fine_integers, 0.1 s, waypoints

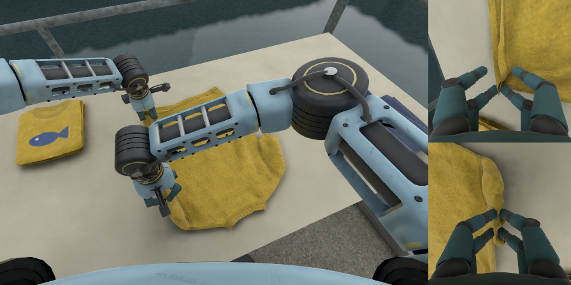R 296 134 64, 0 1 -100, -47 88 0, 0, tips 19 -10 130, 19 6 132, -19 2 130, -19 -14 130. L 594 233 55, 31 14 -94, -87 -36 -34, 40, tips 19 28 131, 19 -28 131, -19 -8 130, -19 9 130. Base. Head 0 57. Camera 124 2 581, 54 0 -84, 0 -100 0
29580,13436,6430,-7571,30459,92,0,1857,-1001,13049,1857,558,13164,-1857,246,13033,-1857,-1447,12995,59388,23335,5466,-23607,15650,-2664,3958,1867,2793,13103,1857,-2785,13107,-1857,-756,12972,-1857,855,12961,0,0,0,-8,9988

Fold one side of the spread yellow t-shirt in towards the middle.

30381,11963,7782,-7501,30475,-107,37,1850,1233,11785,1857,-2741,10806,-1857,-2572,10868,-1857,1546,11237,59711,22212,6081,-23541,15927,-2845,3974,1871,2770,13067,1857,-2818,13113,-1857,201,12515,-1857,-165,12509,5,26,-5,-8,9983
